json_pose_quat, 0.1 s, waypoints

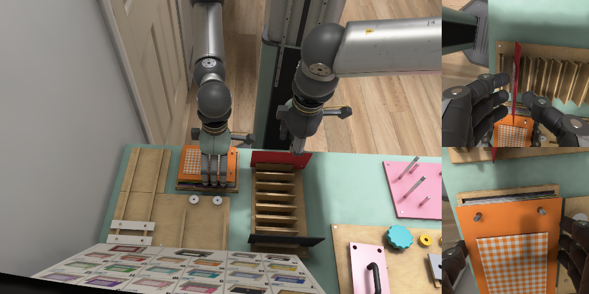R 348 -147 46, 4 0 -100, 98 19 4, 106, tips 0 -65 145, 23 59 147, 0 59 147, -23 59 146. L 316 37 166, -11 -3 -99, 97 20 -12, 15, tips 0 17 145, 23 -15 147, 0 -16 147, -23 -15 147. Base. Camera 793 0 783, -55 -17 -82, -26 96 -2
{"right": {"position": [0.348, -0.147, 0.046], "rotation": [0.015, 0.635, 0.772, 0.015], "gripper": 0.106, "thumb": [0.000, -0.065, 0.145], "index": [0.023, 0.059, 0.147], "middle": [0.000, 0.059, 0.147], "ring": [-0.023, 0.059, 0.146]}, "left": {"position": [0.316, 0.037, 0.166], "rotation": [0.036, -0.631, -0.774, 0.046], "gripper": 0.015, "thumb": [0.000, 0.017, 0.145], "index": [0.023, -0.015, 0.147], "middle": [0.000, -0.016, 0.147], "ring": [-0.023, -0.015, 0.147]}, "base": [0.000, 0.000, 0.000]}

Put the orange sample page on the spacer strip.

{"right": {"position": [0.348, -0.148, 0.047], "rotation": [0.012, 0.635, 0.772, 0.014], "gripper": 0.092, "thumb": [0.000, -0.063, 0.147], "index": [0.023, 0.067, 0.146], "middle": [0.000, 0.061, 0.148], "ring": [-0.023, 0.067, 0.146]}, "left": {"position": [0.317, 0.036, 0.166], "rotation": [0.037, -0.630, -0.774, 0.047], "middle": [0.000, -0.015, 0.147]}, "base": [0.001, 0.000, -0.001]}
